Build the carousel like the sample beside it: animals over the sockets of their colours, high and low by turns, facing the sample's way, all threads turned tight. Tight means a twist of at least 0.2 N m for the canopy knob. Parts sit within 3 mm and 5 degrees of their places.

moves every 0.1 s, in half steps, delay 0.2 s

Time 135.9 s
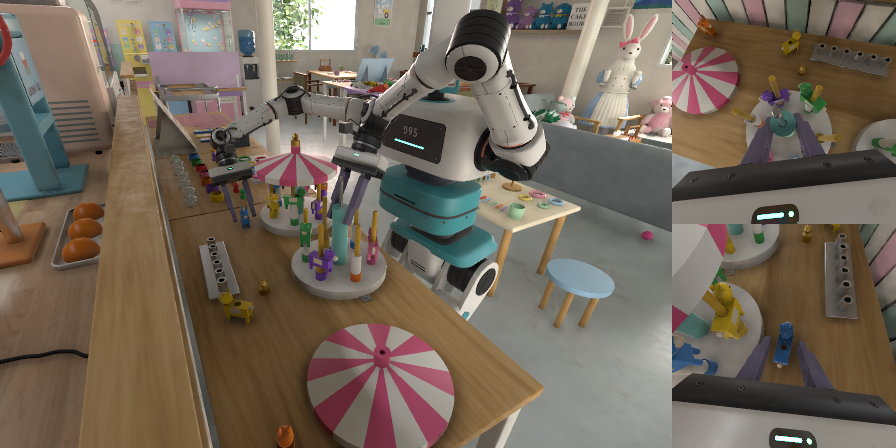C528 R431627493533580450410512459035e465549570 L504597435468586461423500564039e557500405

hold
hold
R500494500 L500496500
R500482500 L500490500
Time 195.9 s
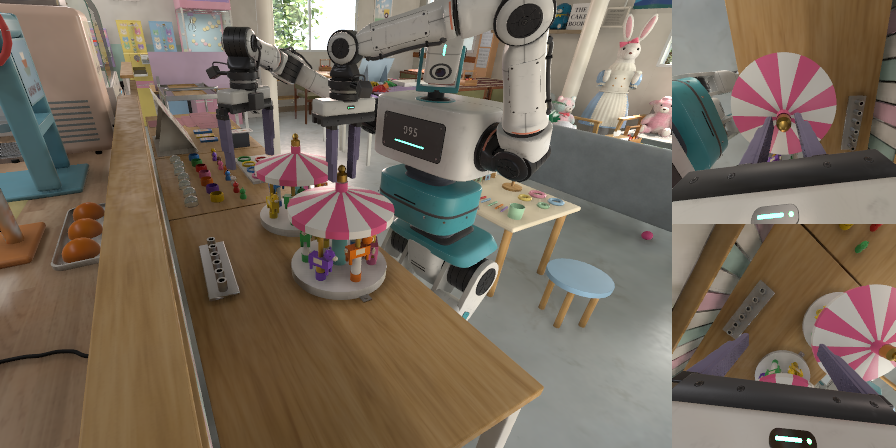C528 R448569464500600500553500585128e464519535 L505570437500600500428500431040e575485414

hold
L498500500500500500500
hold
L500500500500508500500
L500500500500550500500
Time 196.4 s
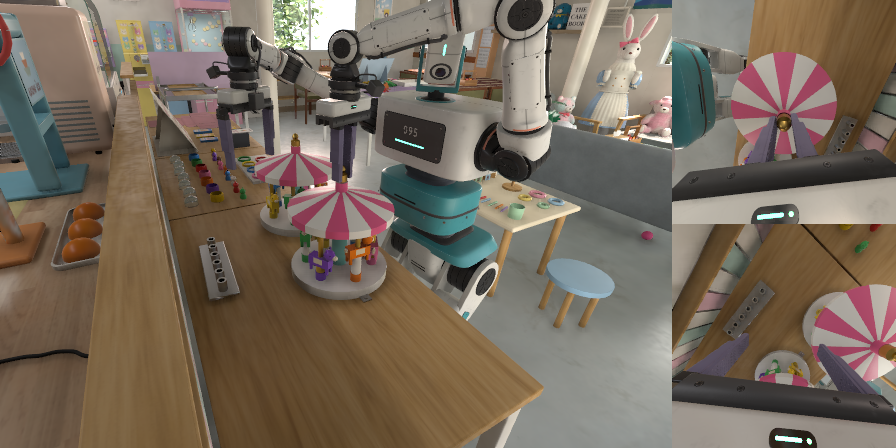C528 R448569464500600500553500585128e464519535 L505570437500600500436500423026e575484415

L500500500500596500500
L500500500500616500500
L500500500500618500500
L500500500500620500500
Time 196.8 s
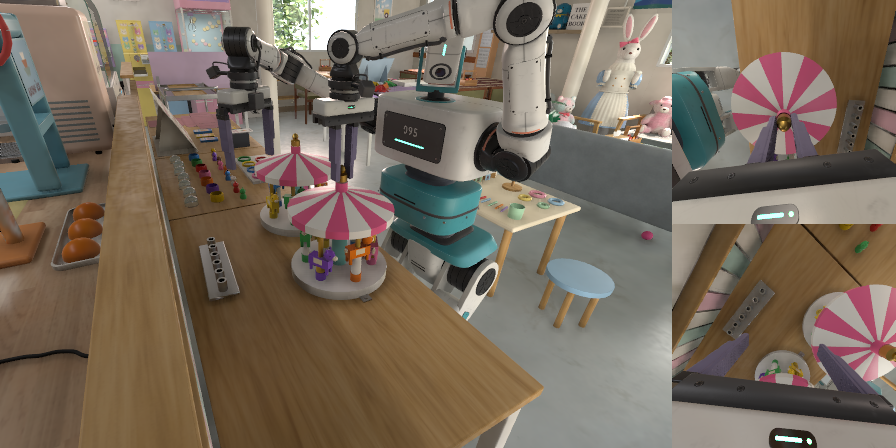C528 R448570464500600500553500585128e464519535 L505570437500600500408500462026e573488407

L500500500500620500500
L500500500500620500500
L502500500500620498500
L502500498500618498500e483532471
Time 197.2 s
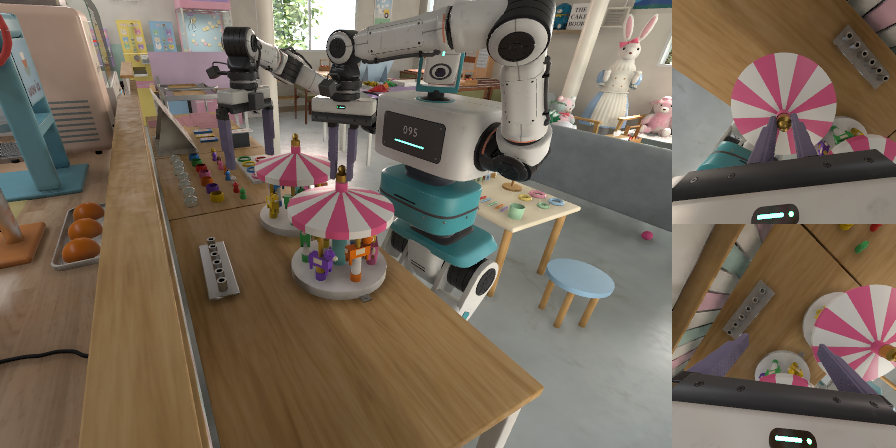C528 R448569464500600500553500585128e464519535 L505570437499600499412500548026e569496398

L502500498500618498500
L502500498500620500500
L502500498500620500500
L502500498500620498500e485532481
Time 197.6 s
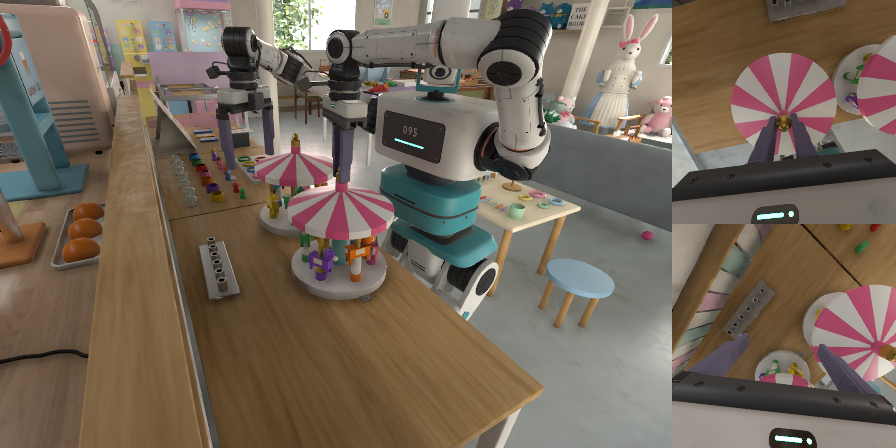C528 R448569464500600500553500585128e464519535 L505570437499600500483500599026e565504391

L503500496500620498500
L503500496498620500500
L503500496498618500500
L503500496498618500500e486528489
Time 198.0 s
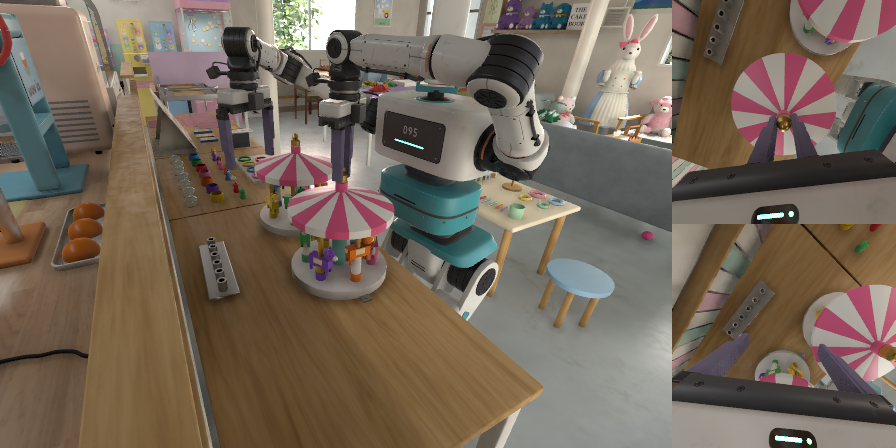C528 R448570464500600500553500585128e464519535 L505570437500600500567500575026e561511387

L501500496498620500500
L501500494498620500500
L501500494498620500500e487526494
L501500494498620500500e496508497
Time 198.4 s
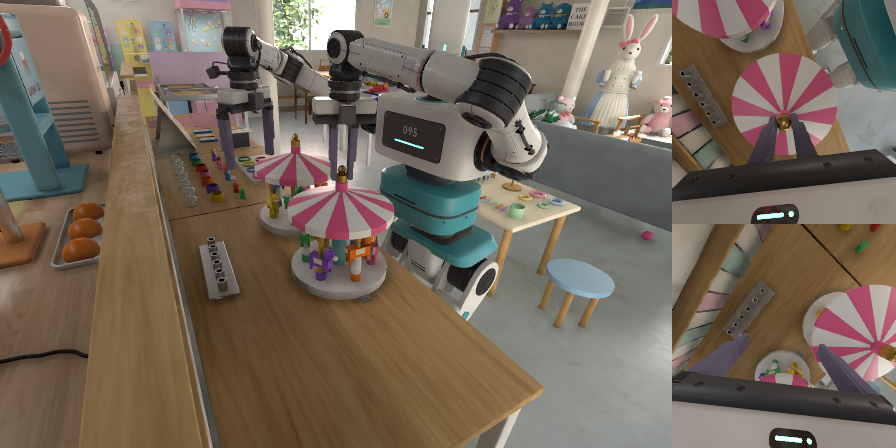C528 R448569464500600500553500585128e464519535 L505570438500600500600500495026e557518385

L501500496498620500500e498502500
L499500496498618500500e502496500
L499500496498618500500e500500500
L499500496498620500500e502498500
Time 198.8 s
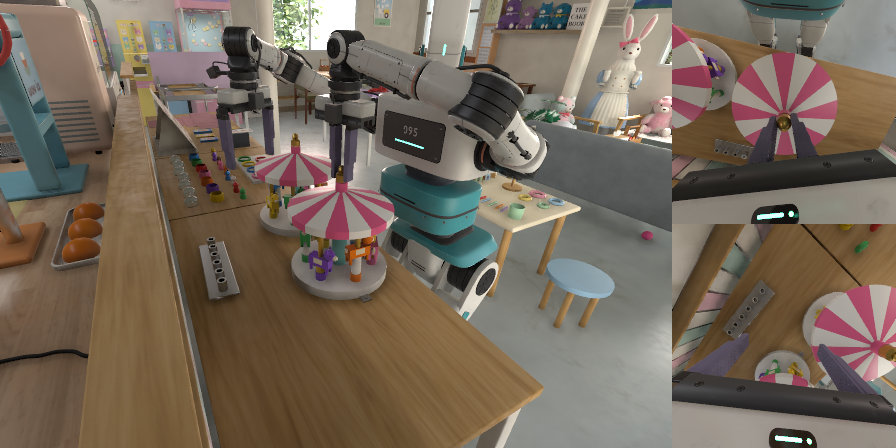C528 R448569464500600500553500585128e464519535 L505570437500600500558500419026e557520385

L499500496500620500500e500500500
L499500496500620502500
L498500498500612502500
L498500498498570500500
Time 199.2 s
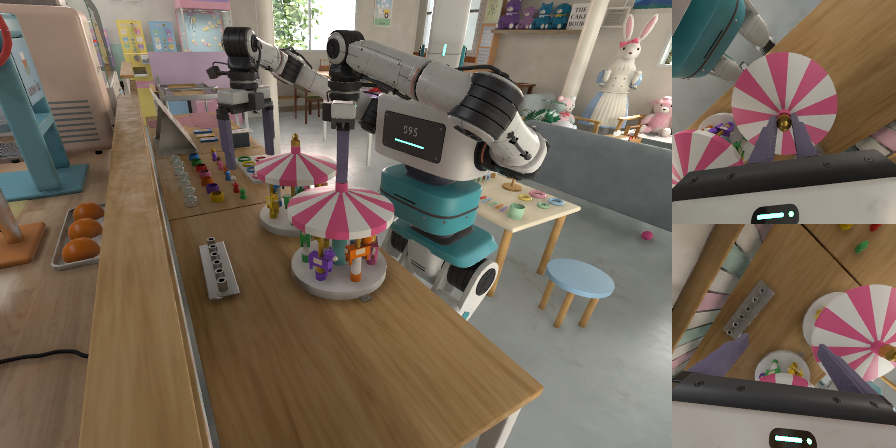C528 R448569464500600500553500585128e464519535 L505570437500600500473500404026e556521384

L498500498498524500500
hold
hold
L498500498500500500514
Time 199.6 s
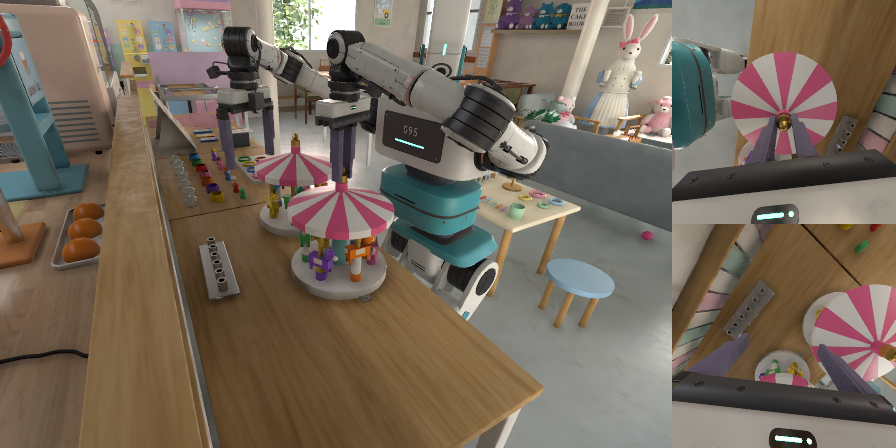C528 R448569464500600500553500585128e464519535 L505570437500600500435500424026e554524384

hold
hold
hold
L502500502500490500500
L502500502500450500500e510480504
